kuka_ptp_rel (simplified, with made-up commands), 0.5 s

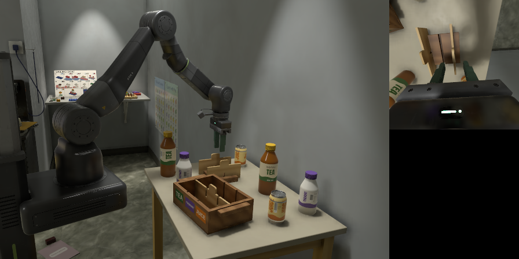R joints -4 51 75 0 54 18, 631 -23 120, 0 0 -100, 24 97 0, 44. Torso joints 468. Base. Camera -189 -984 525, 56 79 -25, 82 -58 2

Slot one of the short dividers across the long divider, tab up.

PTP_REL {A1 -0.02, A2 3.87, A3 0.40, A4 -0.05, A5 -4.19, A6 0.11}
GRIP(20.8)
